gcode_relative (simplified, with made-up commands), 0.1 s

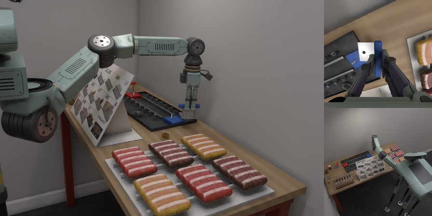R 843 149 107, 0 0 -100, -33 -94 0, 15. Base. Camera 208 -838 505, 43 84 -34, 90 -44 5

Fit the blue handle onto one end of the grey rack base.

G91 G1 X-4.0 Y20.0 Z0.5 A0.0 B0.0 C7.4 S0.4
